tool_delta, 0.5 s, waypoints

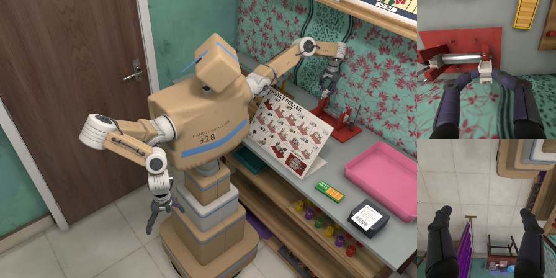R -175 1116 724, 0 100 0, 80 0 60, 126, tips 0 -74 146, 0 74 147. L 637 1168 1583, 0 100 0, -58 0 81, 16, tips 0 15 145, 0 -17 146. Base. Camera 1345, -1 69 72, 100 2 0

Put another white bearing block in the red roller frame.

R500500500500500500500 L501500509503501499486t500469481i500546468 B500500500
